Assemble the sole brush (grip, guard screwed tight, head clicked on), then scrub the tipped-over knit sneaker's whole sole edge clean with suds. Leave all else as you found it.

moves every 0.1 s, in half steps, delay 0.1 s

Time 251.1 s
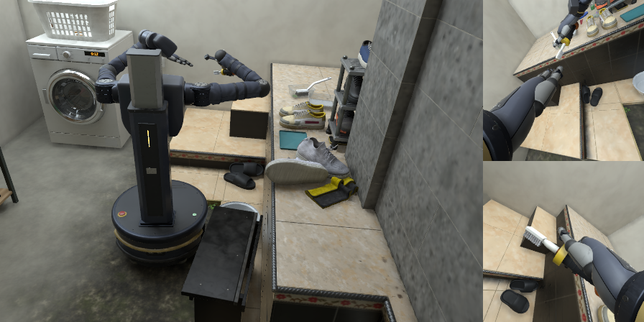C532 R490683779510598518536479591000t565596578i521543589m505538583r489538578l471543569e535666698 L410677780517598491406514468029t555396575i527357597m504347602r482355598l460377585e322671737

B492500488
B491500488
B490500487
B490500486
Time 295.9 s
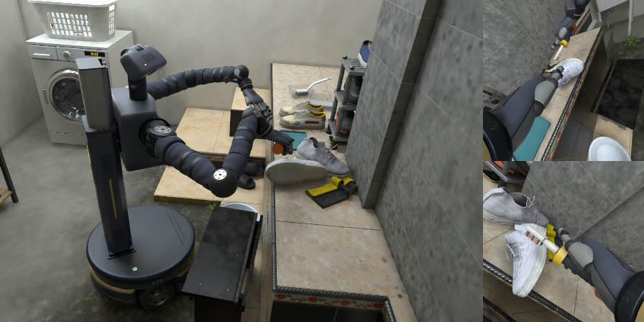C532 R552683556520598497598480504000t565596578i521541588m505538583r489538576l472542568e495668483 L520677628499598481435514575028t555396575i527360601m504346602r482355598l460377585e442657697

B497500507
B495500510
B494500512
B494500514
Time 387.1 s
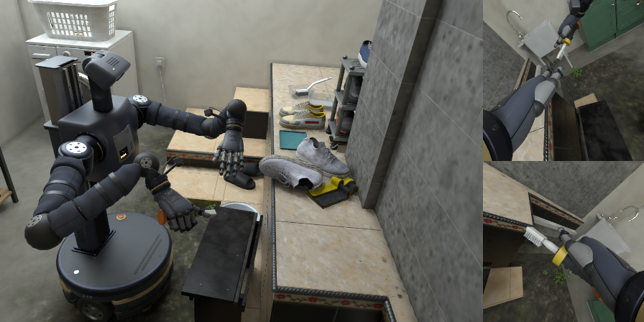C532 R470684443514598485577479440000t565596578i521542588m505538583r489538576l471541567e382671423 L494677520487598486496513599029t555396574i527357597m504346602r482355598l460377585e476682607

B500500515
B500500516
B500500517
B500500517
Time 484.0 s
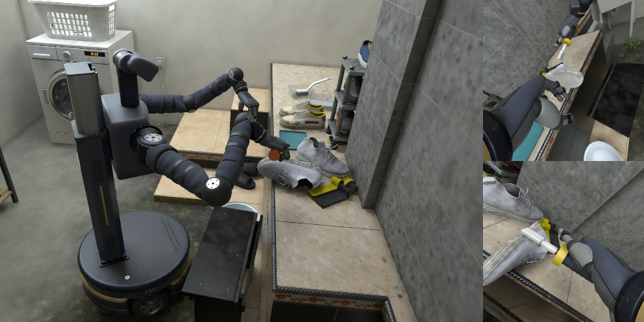C532 R546683544520598497598480503000t565596579i522551588m505547583r488544578l471546570e490668471 L515678618499598480434514573034t515478624i524429626m507429625r490460566l479461560e445682674

B507500483
B506500483
B506500484
B506500485
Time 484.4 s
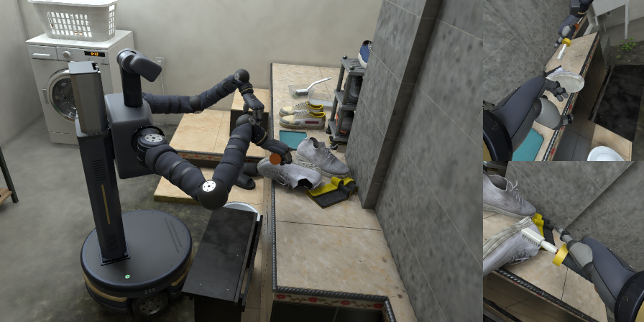C532 R548684537520598496598480498000t565596579i522551588m505547583r488544578l471546570e488668467 L520678613498598480437514577034t515478624i524429626m507429625r490460566l479461560e453682672

B505500486
B505500487
B504500488
B504500490
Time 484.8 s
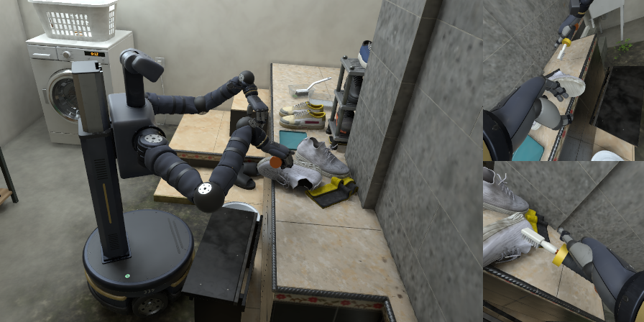C532 R548683531520598496598480494000t565596579i522551588m505547583r488544578l471546570e485668464 L524678608497598480441514579034t515478624i524429626m507429625r490460566l479461560e459682670

B503500492
B503500494
B502500495
hold
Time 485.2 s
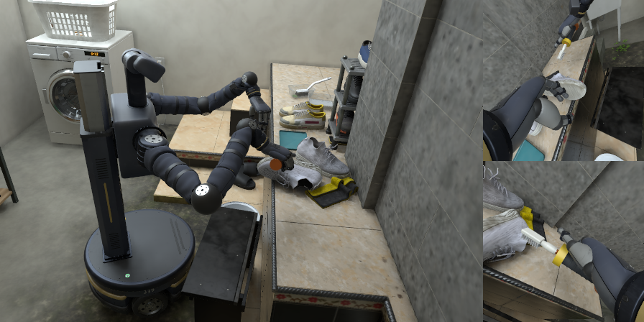C532 R548683528520598495597480491000t565596579i522551588m505547583r488544578l471546570e484668462 L527678605496598480443514581034t515478624i524429626m507429625r490460566l479461560e463682669

B500500499
B501500499
B501500496
B502500494
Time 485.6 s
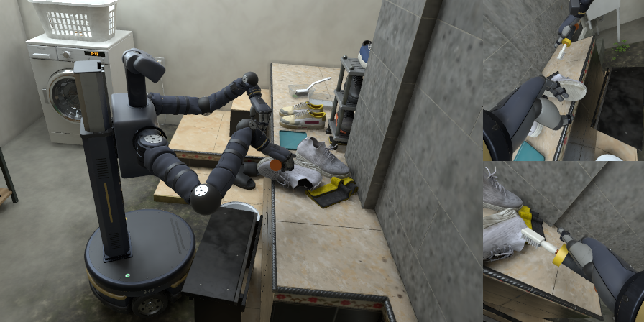C532 R548683527520598495597480490000t565596579i522551588m505547583r488544578l471546570e483668461 L527677604496598480443514581034t515478624i524429626m507429625r490460566l479461560e464682668

B503500491
B504500489
B505500487
B506500486
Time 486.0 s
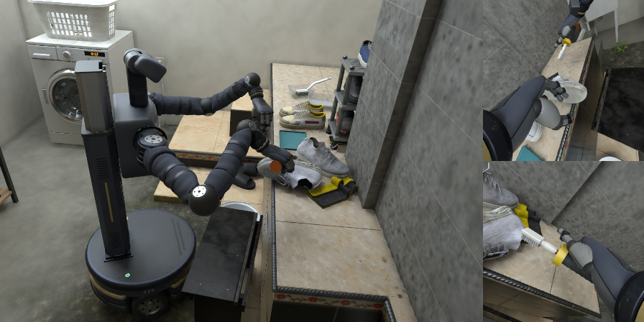C532 R548683523520598494597480488000t565596579i522551588m505547583r488544578l471546570e482668460 L529678601496598480445514583034t515478624i524429626m507429625r490460566l479461560e468682667

B506500484
B506500483
B506500483
B506500483
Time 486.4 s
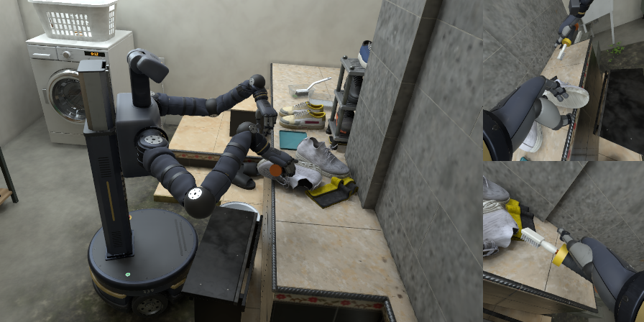C532 R548683517520598493596480483000t565596579i522551588m505547583r488544578l471546570e479668457 L533678596495598480449514585034t515478624i524429626m507429625r490460566l479461560e475682664

B506500484
B506500484
B506500485
B505500487
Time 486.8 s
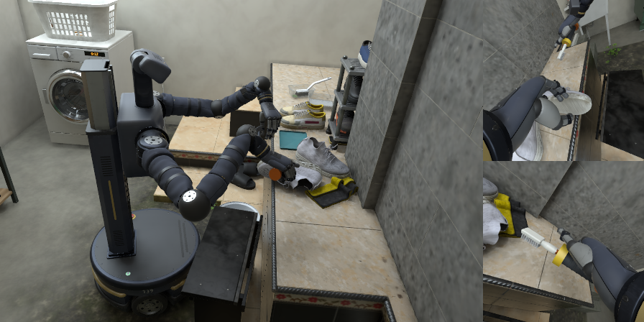C532 R548683510519598492596480479000t565596579i522551588m505547583r488544578l471546570e475668453 L536678590494598481454514587034t515478624i524429626m507429625r490460566l479461560e482682661

B504500489
B504500491
B503500493
B502500496
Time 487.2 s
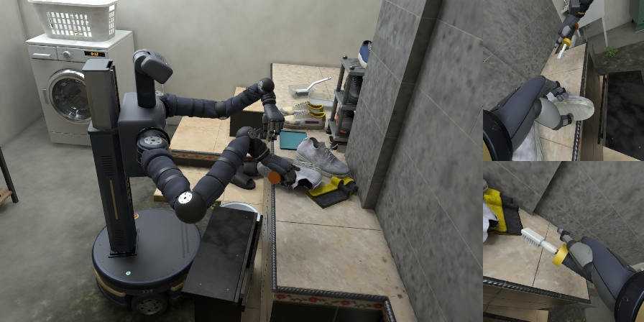C532 R547683505519598492595480475000t565596579i522551588m505547583r488544578l471546570e473668451 L539677585493598481457514589034t515478624i524429626m507429625r490460566l479461560e487682658

hold
hold
hold
Lt503498500i500497500
Lt526486498i501481500m500489503r500500502
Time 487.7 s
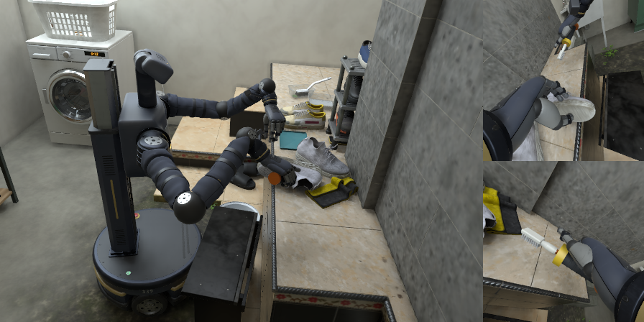C532 R548683504519598492595480475000t565596579i522551588m505547583r488544578l471546570e473668451 L539678584493598481458514589034t515478624i524429626m507429625r490460566l479461560e488682658

Lt547466487i502459494m500461502r499493531l500501511
Lt548448470i503441479m499442493r494454554l493482538
Lt523439457i502453476m498435476r494409536l485442540
Lt495449461i501471478m498462480r494407502l479422515
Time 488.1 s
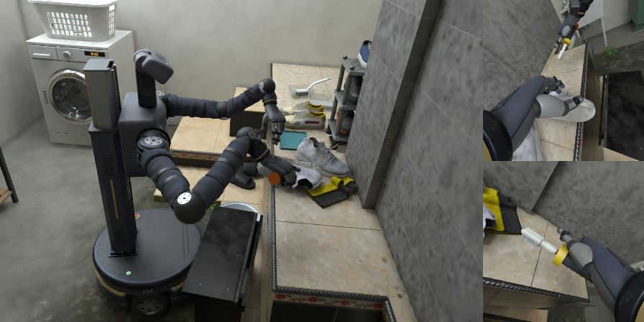C532 R548683504519598492595480475000t565596579i522551588m505547583r488544578l471546570e473668451 L539678584493598481457514589044t562448613i526387620m507391628r489452600l479461576e488682658

Lt486469476i500488489m498483487r496441478l487436488
Lt490487489i500494494m499493493l494469482
Lt494495497m500494493r499493492l501490492
R501500504502498501500 L504504499t497499501l501497496
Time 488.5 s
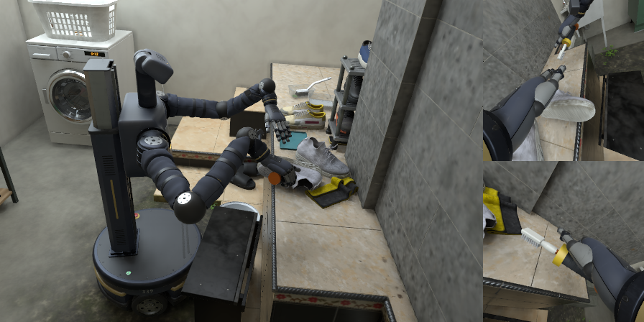C532 R548683504519598492595480475000t565596579i522551588m505547583r488544578l471546570e473668451 L539678584493598481457514589028t559397574i527357598m504351607r483358601l460381589e488682658

R503502514505496504500 L516512504
R511506534509492505500 L535524508503502499500l500498498
R520512558516488510500 L559540515503504497500l499498498
R525516573521484512500 L576550519503504497500
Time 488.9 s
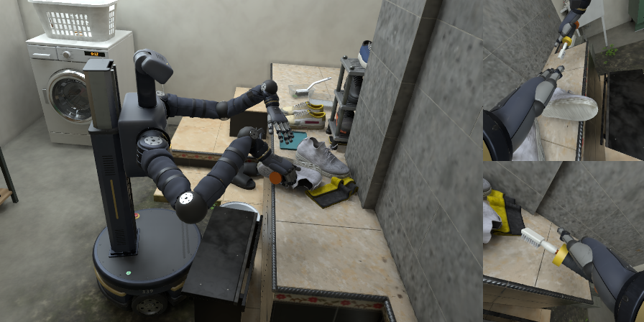C532 R549684508517598496596483477000t565596579i522551588m505547583r488544578l471546570e475669452 L543680585493598482458514590029t556396574i527357597m505347602r482356597l461379587e488682657

R527518580523480513500 L584556522506502496500t501500500l499499498
R526518582523480513500 L582556521506502496500l500499498
R525518579523482513500 L580554520506504496500l500500499
R525518577521482512500 L572554517l500501501
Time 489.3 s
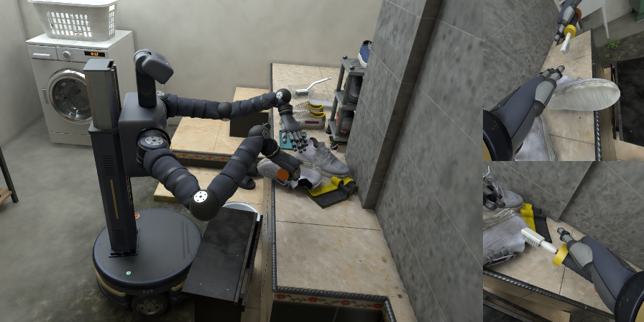C532 R554688526506599514599495489000t565596579i522551588m505547583r488544578l471546570e484671459 L560692590495599485461512591029t557397574i527357597m505347602r482356597l460377584e490680649

R527518578523480513500e536514536 L551560512503502497500t499500500l500501501
R524522575523482513500e532514535 L529560508e502490475
R518536557516488508500 L513552505501500496500e500506500
R511544536509492505500 L506542502e497514509
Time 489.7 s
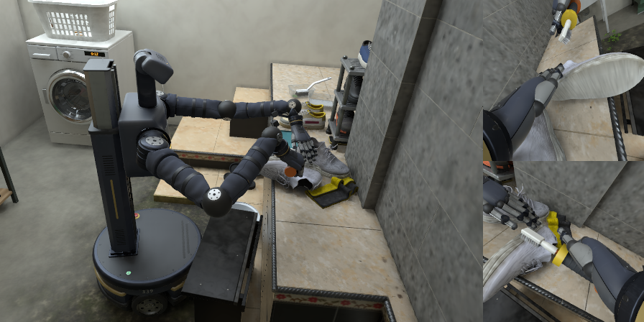C532 R559693543493595530600506503000t565596579i522551588m505547583r488544578l471546570e492675467 L572705593495599487463510592029t556396574i527357597m505347602r482356597l460378585e493674639

R505536515 L500534500
R501522503 L498526499r501501502
L498524499t499500501m499501502r500501502
L500524500t500501503m499501502
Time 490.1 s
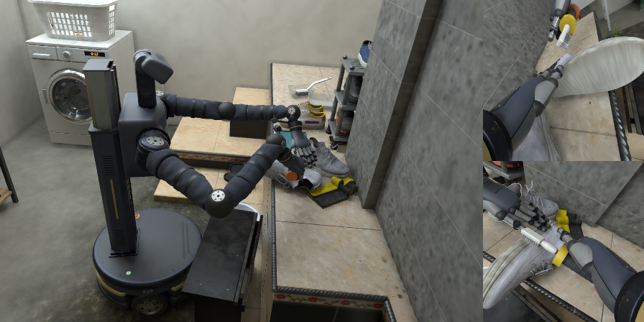C532 R560700548490594533599509507000t565596579i522551588m505547583r488544578l471546570e493678469 L573711593498599486462512592029t556395572i527355595m505346601r482354595l460378585e492677641

Lt499501503r500503504
Li499502503
Li499503503
Lt500502504i499503504r500503503
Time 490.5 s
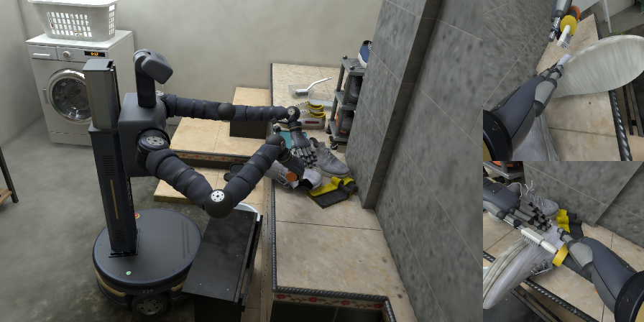C532 R560700548490594533599508507000t565596579i522551588m505547583r488544578l471546570e493679469 L573711593498599484463514592029t555395572i527355595m505346601r482353595l460378585e492677641

Lm499502503r500503503
Lt500502505i499503504r500504504
Lt501503505i499504504r500505506
Lm500503503
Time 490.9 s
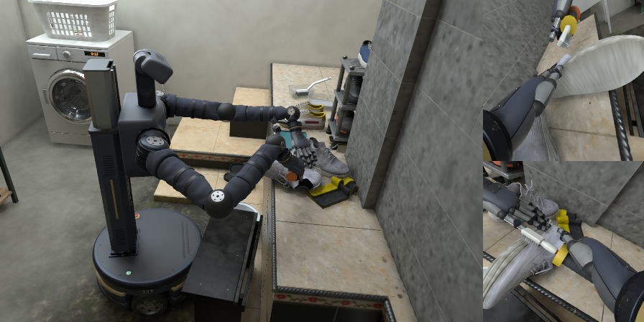C532 R560700548490594533599508507000t565596579i522551588m505547583r488544578l471546570e493679469 L573711593498599483463515592029t555395572i527355595m504346601r482354595l460378585e492677641

R504504499 Lm500503503r500505506
Lt501503505i499503503
Lm500501501
Lt501504505i498503504
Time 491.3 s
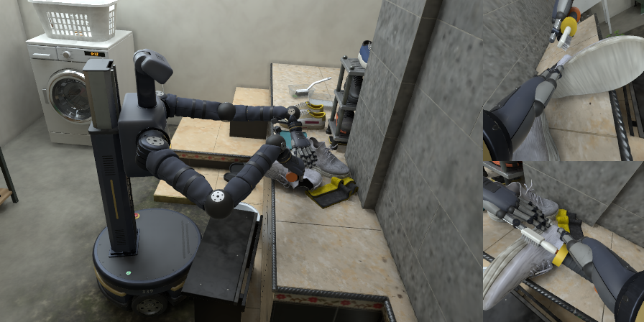C532 R560701548490594533599508507000t565596579i522551588m505547583r488544578l471546570e493679469 L573711593498598483463515591029t556395573i527357596m504347602r482354597l460378585e492677641

Lt499502504i498503504
Lt500503505r500505505
R513502498499500502500 Lt500503505i499503503
R530506498497500503500
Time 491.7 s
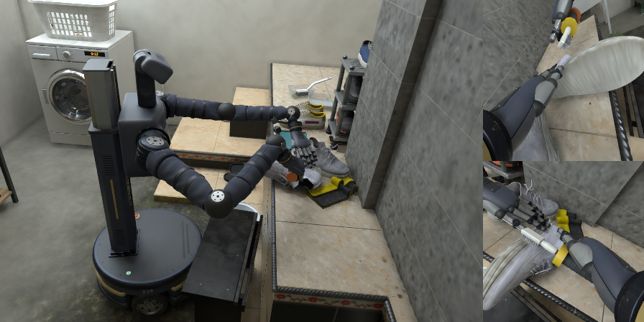C532 R560701548490594533599508507000t565596579i522551588m505547583r488544578l471546570e493679469 L573711593498598483463515591029t555396574i527357597m504347602r482355597l460378585e492677641

R551510499493498508500 Lm500500499
R566514500492498512500 Lr501504505
R552522502493500508500
R526530505 Lm500499500
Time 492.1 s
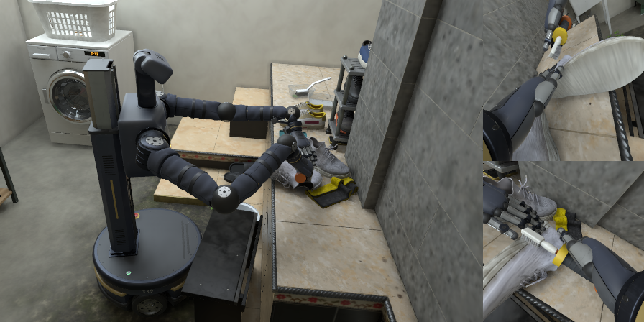C532 R570702548484594529599514507000t565596579i522551588m505547583r488544578l471546570e499678477 L573711593498598483463515591029t556396574i527357597m504347602r482355597l460378585e492677641

R505530504498500499500
R499522504 Li499502502r501504504
R490510503499500504500 Lt500504505
R480502501499498508500
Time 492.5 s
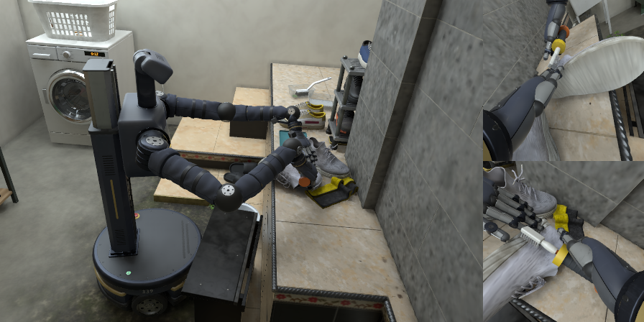C532 R572708549484595528599515507000t565596579i522551588m505547583r488544578l471546570e500680479 L573711593498598483462515591029t556396574i527357597m504346602r482355598l460378585e492677641

R470494500500496506500
R461490501502494501500 Li499502503
R454490503505490487500e469502457 Lt499502505
R452492504508486473500e453506441 Li499502502
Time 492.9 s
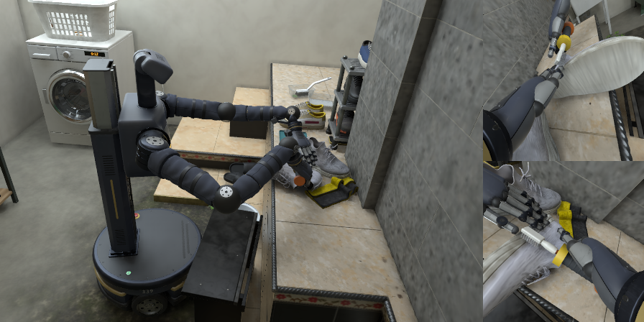C532 R566706549480594528598518509000t565596579i522551588m505547583r488544578l471546570e498680476 L573711593498598483462515591030t556397574i527357597m504346602r482355597l460378585e492677641

R458496504510488467500 Lt497502505i499501502
R467498503508492467500m500499495 Lt500503504
R482498504504494476500i500498497m500499496r500500496
R493500502 Li500501502m500501500
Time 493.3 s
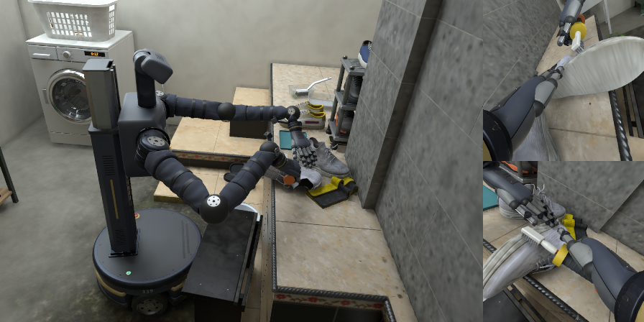C532 R557705550500594533598494517000t565596579i522551588m505547583r488544578l471546570e489682465 L573711593498599483463515592031t555397576i527356596m504346602r482355597l460378585e492677641

Lt500501502
Rm500499497r500500498 Lt502501501i499503504r500506506
Ri500498496m500499496r500500497 Lt500500501i499504504r500506506
R498502499501496492500i500498495 Lt500500499i499504505
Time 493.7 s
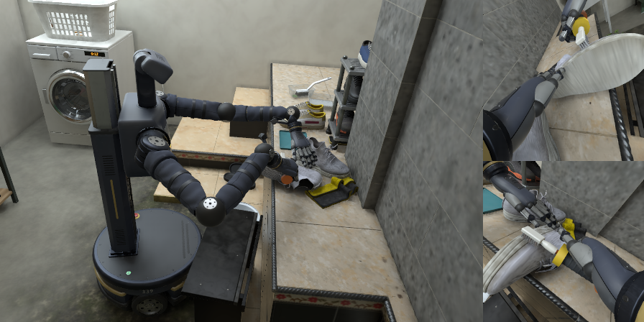C532 R556705550503594534598490519000t565596579i522550589m505547584r488544578l471546570e487682464 L573711593499599483463515592033t555399579i527355595m504346601r483354596l460378585e492678642

R492502499502490477500 Lt500499498i499503503m500500501r500506507
R480502497503488463500m500499494r500499495 Lt500498497i499503503r499506507
R468504499502490452500m500499496r500500497 Li499505505m500501502
R461504501502490448500 Li499505505m500501501
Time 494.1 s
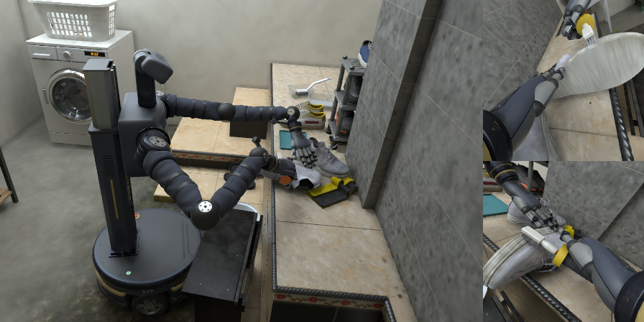C532 R554704550516592536594474524000t565596579i522550588m505547583r488544578l471546570e482683459 L573711593499599483463515592032t556398577i527355595m504346601r483355597l460378585e492678642

R460504500500492447500m500499494r500500495 Lt500499498i499505505
R462506499496498446500 Lt501499497i500504503
R465508498495504447500 Li500505504
R470510496497508450500 Lt500499498i500503502
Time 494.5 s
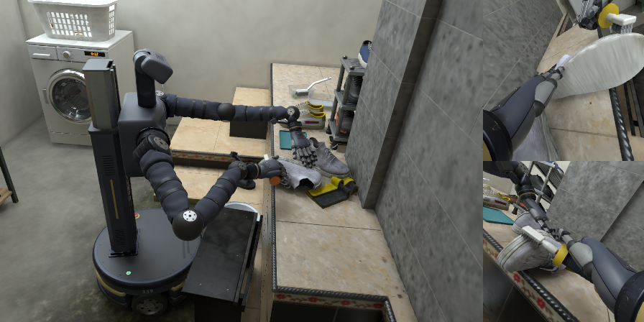C532 R547704550550578538574439528000t565596579i522550588m505546583r489544578l471546570e470688452 L573711593499599483463515592030t556397575i526356596m504347602r482356598l460378585e492678642

R472510494499510449500 Li500504502
R474514495499512449500 Lt499499499i500502500r500504505
R475518499499512449500e451590523 Li501501499
R478522501499514449500e445600534 Li501501499
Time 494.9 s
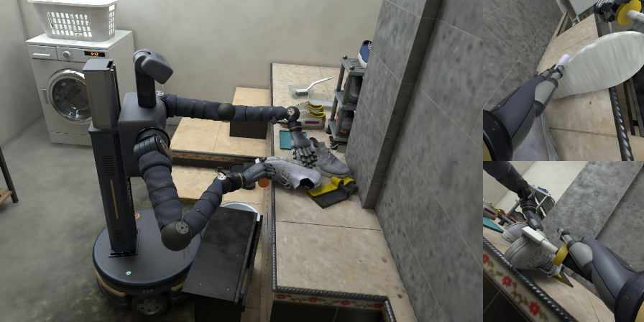C532 R540705549577554533548416525000t565596579i522550588m505546583r489544578l471546570e461699452 L573712593499599484463515592030t556396573i526356595m504346602r482355597l460378585e492678642

R483526500501512456500e456582535 Lt498500501i501503502m500501501r500504504
R490526505500510466500 Li500503503r500504505
R496518505499506480500 Li500503504
R499506502500502494500i500498496r500500496 Lt498500502i500503505m500502502r500505506
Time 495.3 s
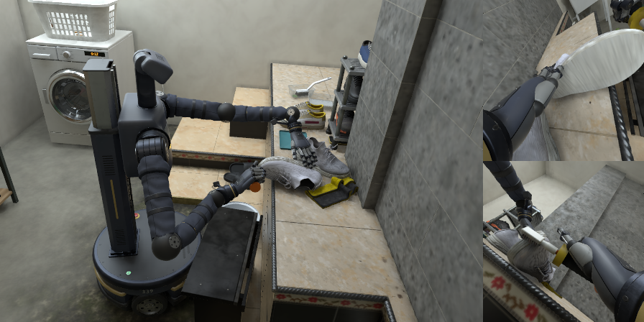C532 R537709550593526526520405522000t565596579i522550588m505546583r489544578l471546570e452716458 L573712593499599484463514592030t556396573i527355593m504345600r482354596l460378585e492678642

Rm500500495 Lt499500501m500502503r500507507
Lt498500501i500504506m500502503r500506506
R503500499 Lt499500501r500505505
R507494492501496509500 Lm500502502r500507506
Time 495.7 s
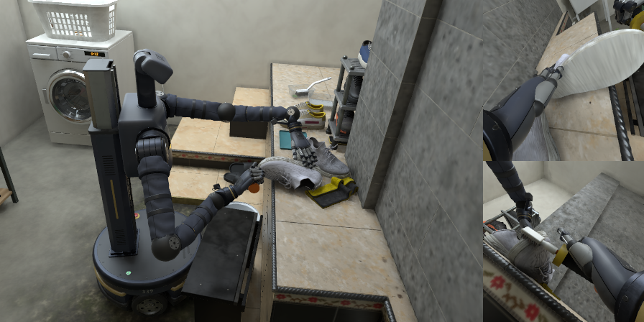C532 R536709550594523526517404522000t565596579i522550588m505547583r489544578l471546570e452717459 L573712593499599484463514592030t554396574i527355594m504346601r482354597l460378585e492678642

R513488488501492520500 Lt501500500i500503504
R519482488500490530500m500500497r500500498 L497516503t502500499i500504505r500506506
R522478491499488538500r500500497 Li501504505m501502503r501507507
R525480496500490542500m500499496
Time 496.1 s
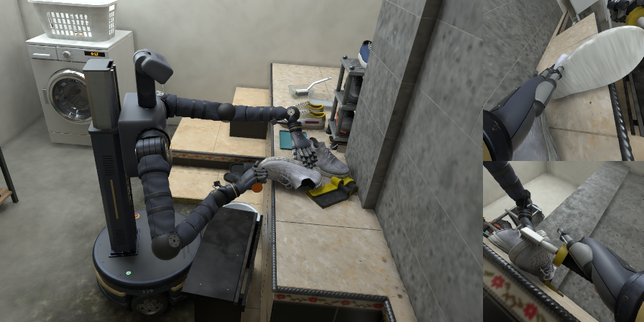C532 R538707548589535530528407523000t565596579i522550588m505547583r489544578l471546570e453710455 L573712593499599484462514591031t555396575i526355594m503346601r481356597l460378585e492678642

R526486499501492545500i500498495 Lt501501500i502506507
R521492501500492540500t499500500i500498496m500499496r500499497l500500498 L496516499i501506507m501504504r501507507
R517496500500494530500t498500500i500498496m500499496r500499497 Lt499500500m500505505r501506507
R503504499501498504500t498500500i500498496m500499496r500499497 Lm500504503r501506507
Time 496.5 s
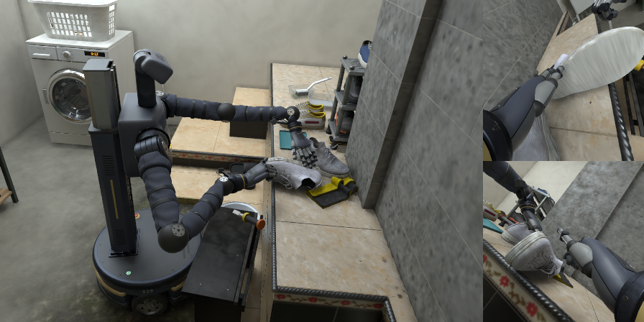C532 R543704548572559536553420526000t565596580i522548583m505546579r489544574l471546568e460697451 L573712593499599484462515591030t556397574i527356596m505347602r483357598l460378585e492678642

R486508497500506477500t497501499i500498496m500499496r500499497l500500498 Li500505506m500501501
R477514500502510460500t495503499i500499496m500499496r500499497 Lr500504504
R478516501502508460500t494503499i500499496m500500496r500500497e446588527 Lm500501501r500503504
R490512499502506477500t494502499i500499496m500500496r500500497l500500499e460560522 Li500504505m500501501r500503504
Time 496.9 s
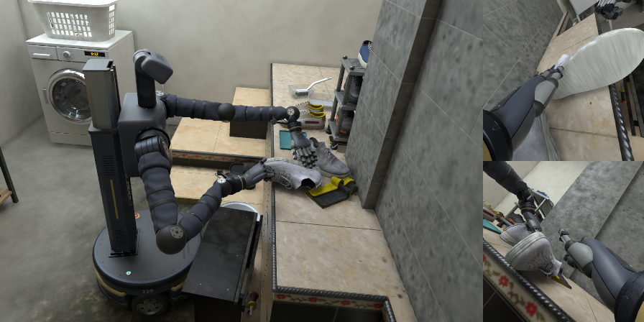C532 R541705548579551535544414525000t561597579i522545578m505545573r489543570l471546566e457703452 L573712593499599484462515591029t555396574i527356597m504347602r483357599l460378585e492678642

Rt497501499i500499496m500500496r500500497l500500499e486520510 Li499504504r500503504
Rt498501499i500499496m500500496r500500497l500500499
Rt499501500i500499496m500500496r500500497l500500499 L502502501500500500500i499506506m500501501r500502502
Ri500500496m500500496r499500497l500500499 Li500505505r500503503
